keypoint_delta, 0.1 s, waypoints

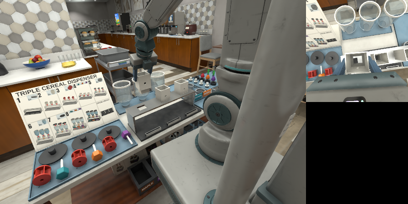R -69 227 637, -19 92 35, 88 1 47, 61. Base. Camera 502, -4 50 86, 100 7 0

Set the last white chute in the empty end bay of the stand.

R487560476504500496484500496 B500500500
